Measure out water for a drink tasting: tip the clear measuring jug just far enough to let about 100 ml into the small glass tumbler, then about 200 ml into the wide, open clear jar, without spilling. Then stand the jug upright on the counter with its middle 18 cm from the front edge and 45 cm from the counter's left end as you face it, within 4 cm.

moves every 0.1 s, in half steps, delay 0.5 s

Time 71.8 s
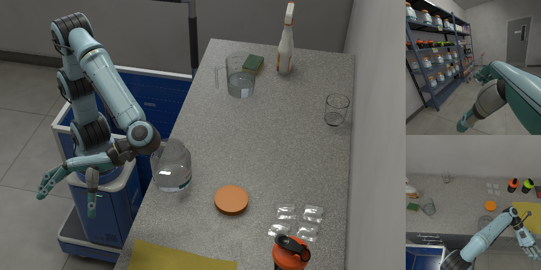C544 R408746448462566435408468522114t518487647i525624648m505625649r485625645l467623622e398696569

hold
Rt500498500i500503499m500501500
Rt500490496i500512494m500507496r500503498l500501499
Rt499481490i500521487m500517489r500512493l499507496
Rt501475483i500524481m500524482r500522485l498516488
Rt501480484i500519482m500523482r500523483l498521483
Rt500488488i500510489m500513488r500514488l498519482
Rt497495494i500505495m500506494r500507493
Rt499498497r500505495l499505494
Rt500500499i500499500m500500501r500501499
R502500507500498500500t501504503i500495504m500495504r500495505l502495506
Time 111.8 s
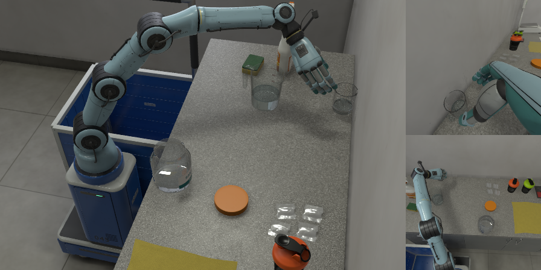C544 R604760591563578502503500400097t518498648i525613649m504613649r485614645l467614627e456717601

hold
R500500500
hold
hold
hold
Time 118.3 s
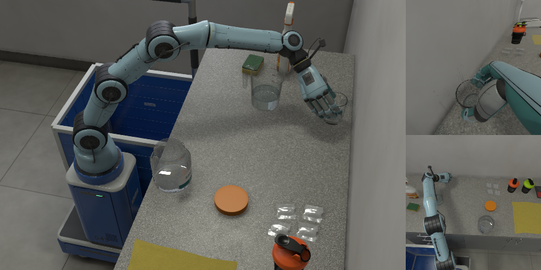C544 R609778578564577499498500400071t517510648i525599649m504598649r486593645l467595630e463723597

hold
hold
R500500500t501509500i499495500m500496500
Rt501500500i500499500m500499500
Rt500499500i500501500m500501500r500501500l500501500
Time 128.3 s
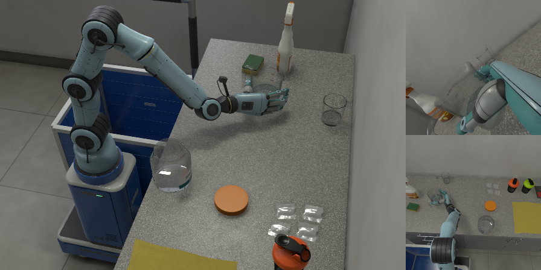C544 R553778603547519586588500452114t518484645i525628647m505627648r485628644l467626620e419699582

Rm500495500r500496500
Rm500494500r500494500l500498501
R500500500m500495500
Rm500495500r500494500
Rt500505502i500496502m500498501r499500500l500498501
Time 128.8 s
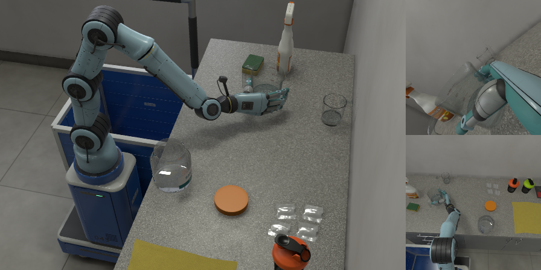C544 R553778603547519586588500452114t518485646i525629646m505623649r486623644l467623622e419699582

Rt500518504i500490503m500496501l500497501
Rt501530505i499484504m500493500
Rt501532504i499483504m500492500
Rt500532505i500480505m500486499r500499500l500500501
Rm500484500r500495500l500497502
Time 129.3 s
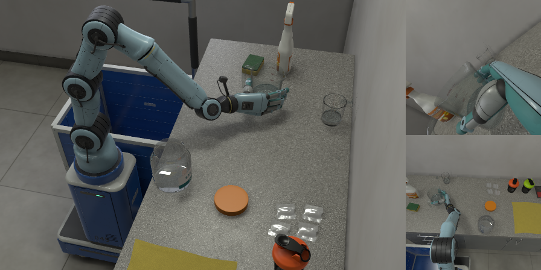C544 R553778603547519586588500452114t518485645i525628647m505617649r486616644l467620624e419699582

Ri500479506
Rt501533505m500485500r501495501
hold
Ri500478505m500488499
Rr500499500
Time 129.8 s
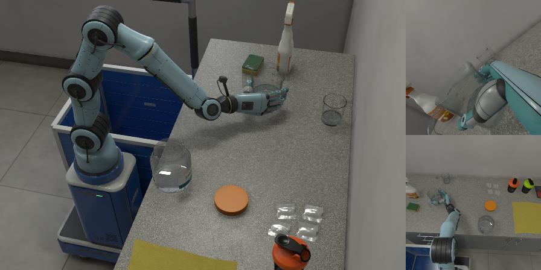C544 R553778603547519586588500452114t518490647i525626647m505618649r485617644l467618625e419699582

R500500502
hold
Rm500490500
hold
hold
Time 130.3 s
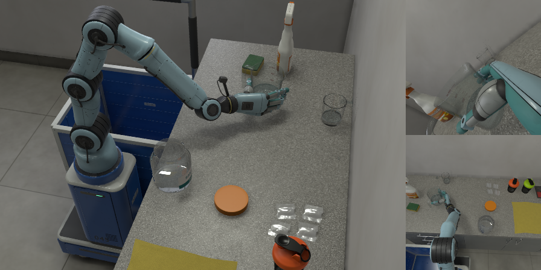C544 R553778603547518586588500452114t518485646i525628647m505615649r485614645l467614627e419699582

R501494502500500500500
R504484501502500500500
R510468500503500503500
R517454496507500506500
R529448493511500513500t505537506i499479505
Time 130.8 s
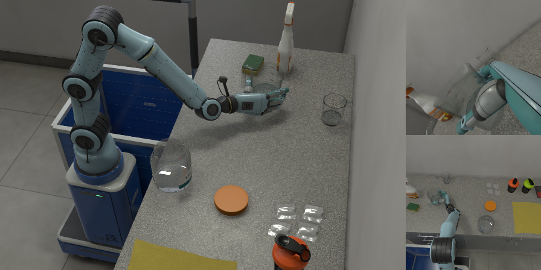C544 R553778603547518586588500452114t518485646i525628647m505615650r485614645l467614627e419699582

R538454489516500520500
R546464489519500525500t506537506
R550472488522500528500
R550484488522500528500
R550490488522500528500
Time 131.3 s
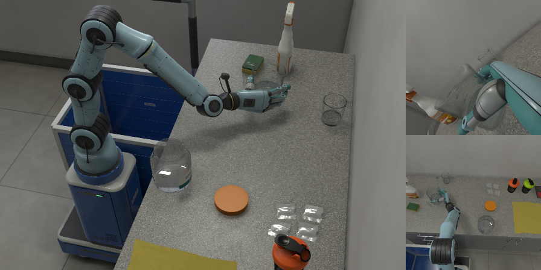C544 R555773603546517587588503452114t515484646i525627647m504615649r485615645l467614627e418699582

R550492488522500528500t506537506r499498500
R550492488522500530500
R552492488522500530500
R552494488522502530500
R552494488522502528500
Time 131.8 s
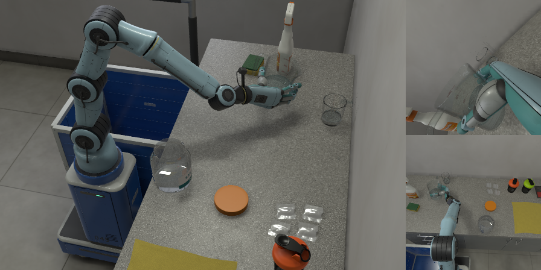C544 R564768601543512589585526455114t516486646i525627647m504615649r485615645l467614627e421699581

R550494488521502526500
R548494489519500523500
R544496490516500520500
R537496493515500516500
R531496493511500513500
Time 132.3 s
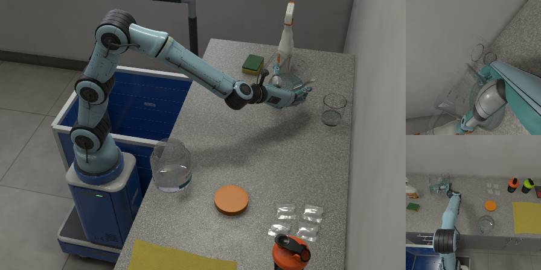C544 R575766598541507591578550461114t517485646i525627647m504615649r484614645l467614627e429701579

R522498495508500510500
R513498497
R507498498503500503500
hold
hold
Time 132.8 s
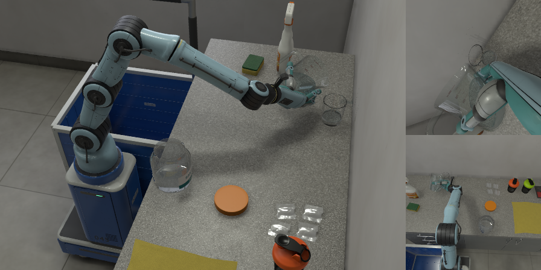C544 R584765596541502591569565468114t518485646i525627647m504615649r484614645l467614627e438705576

hold
R502494499506500508500
R505492497511500515500
R510490494516500520500
R510490492517500523500
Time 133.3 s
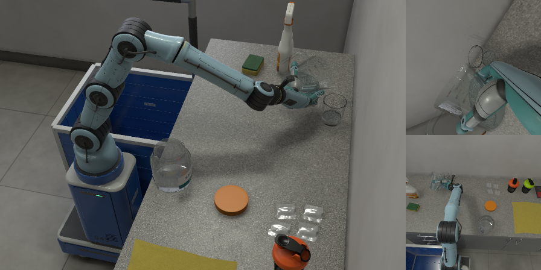C544 R586765596540500592567568470114t518485646i525627647m504615649r484614645l467614627e442707575

R510490492516500520500
R508492494514500520500t503537506i498479505m502490499
R505490497511500515500
R502492499509500513500
R502490500508500508500
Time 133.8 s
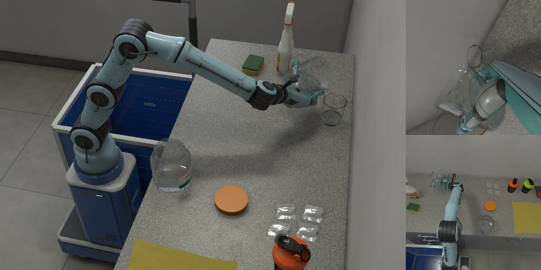C544 R587764595540498591561575475114t518485646i525627647m504615649r484614645l467614627e443707575

R502490500
hold
hold
hold
hold
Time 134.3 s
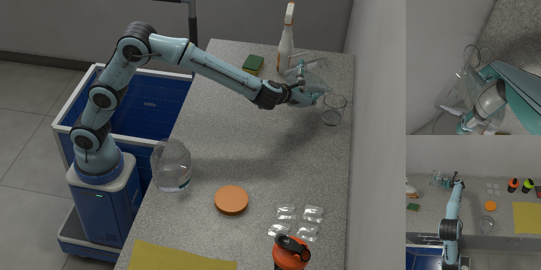C544 R589763594541494591552584482114t517485646i524627647m504615649r484614645l467614627e446709574

R498498500500500502500
hold
hold
hold
hold
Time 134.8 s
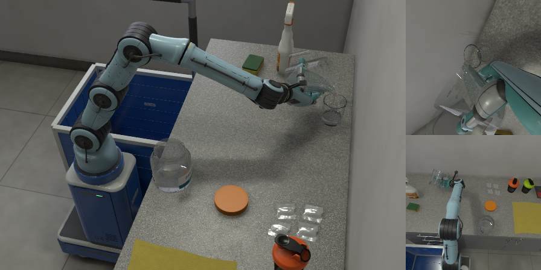C544 R589762594541493591551585483114t517485646i524627647m504615649r484614645l467614627e446709573

hold
hold
hold
hold
R500498500502500500500
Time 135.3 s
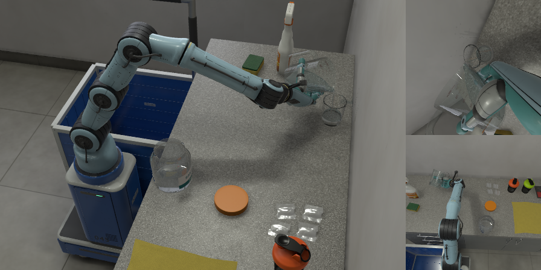C544 R589762594541494591550585483114t517485646i524627647m504615649r484614645l467614627e446709573

hold
hold
hold
hold
hold
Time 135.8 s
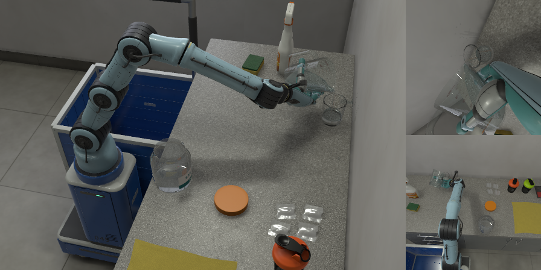C544 R589762594541494591550585483114t517485646i524627647m504615649r484614645l467614627e446709573

hold
hold
hold
R500494500503500505500
R500492500504500507500
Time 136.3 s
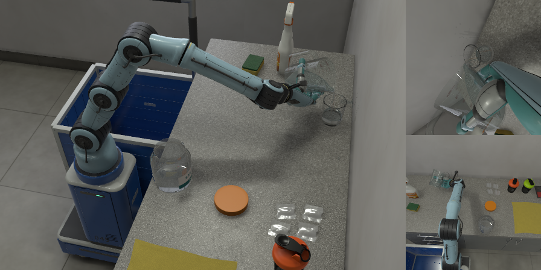C544 R589762594541493591550585484114t517485646i524627647m504615649r484614645l467614627e446709573

R502490500506500508500
R502492500
hold
R500496500501500502500
hold
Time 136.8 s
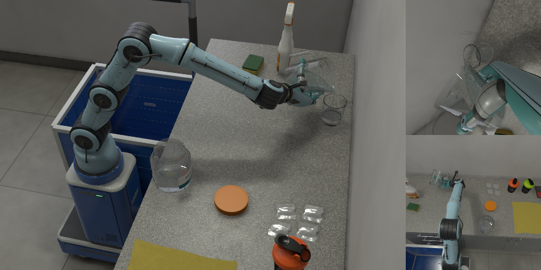C544 R589762594541493591549586484114t517485646i524627647m504615649r484614645l467614627e446709573

hold
hold
hold
hold
R498500500
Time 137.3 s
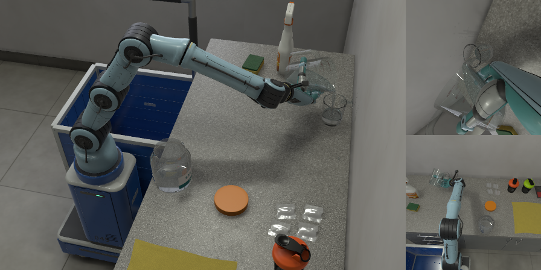C544 R589761594541492591546588486114t517485646i524627647m504615649r484614645l467614627e447710573

R498504501495500495500
R495510503491500487500
R495514505486500482500
R492514506482500479500
R492510506484500480500
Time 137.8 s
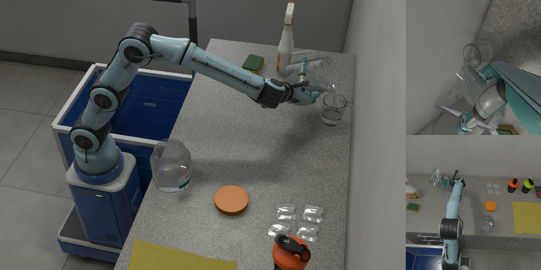C544 R589761594541492591546588486114t517485646i524627647m504615649r484614645l467614627e447710573

R492504506485500484500
R493502504492500490500
hold
hold
R500498500
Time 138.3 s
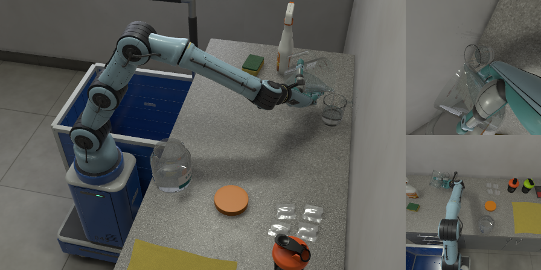C544 R588763594541496591555581480114t517485646i524627647m504615649r484614645l467614627e445709574

Ri499480505m501490500r501498501
hold
hold
Rr500499500
R500496500
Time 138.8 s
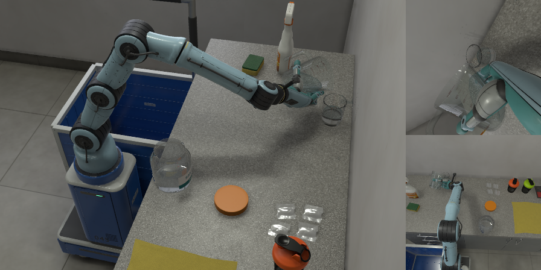C544 R587764595540497591560576476114t517485646i524627647m504615649r484614645l467614627e443708575

hold
hold
hold
hold
hold
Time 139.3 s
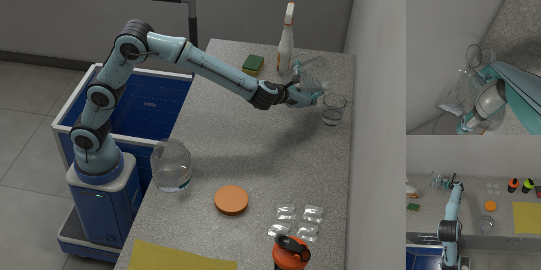C544 R587764595540497591560576476114t517485646i525627647m504615649r485614645l467614627e444708575

hold
hold
hold
hold
hold
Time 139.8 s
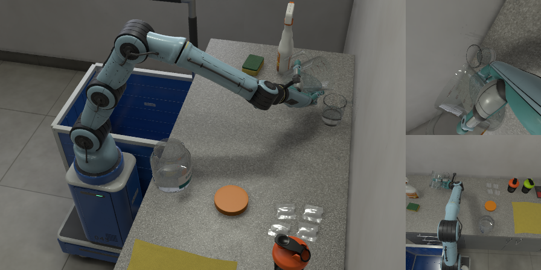C544 R588764595540497591560576476114t517485646i525627647m504615649r485614645l467614627e444708575

hold
hold
hold
hold
Rt505536506
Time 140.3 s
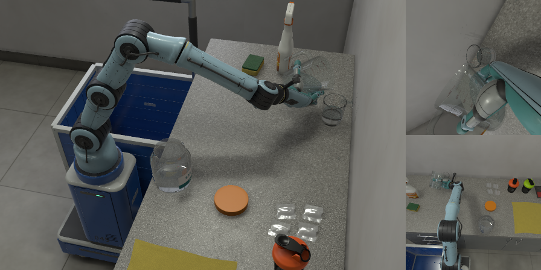C544 R588764595540497591560576476114t517485646i525627647m504615649r485614645l467614627e444708575

hold
hold
hold
hold
hold
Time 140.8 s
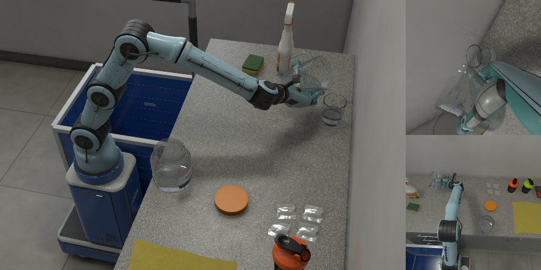C544 R588764595540497591560576476114t517485646i525627647m504615649r485614645l467614627e444708575

hold
hold
hold
hold
hold
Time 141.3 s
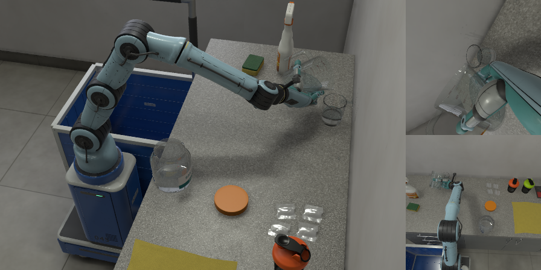C544 R588764595540497591560576476114t518485646i525627647m504615649r485614645l467614627e444708575

hold
hold
hold
hold
hold
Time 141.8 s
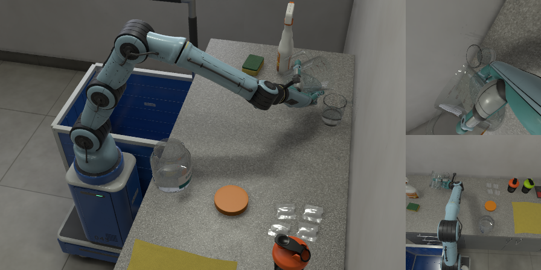C544 R588764595540497591560576476114t518485646i525627647m504615649r485614645l467614627e444708575

hold
Rt503536506m502490500
hold
hold
hold
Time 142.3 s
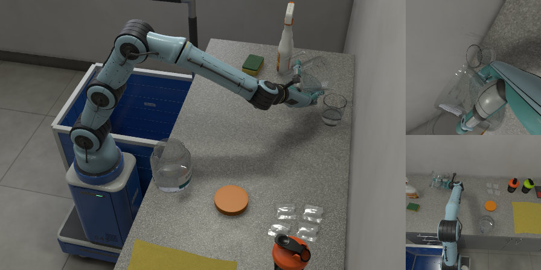C544 R588764595540497591560576476114t518485646i525627647m504615649r485614645l467614627e444708575

hold
hold
hold
hold
hold
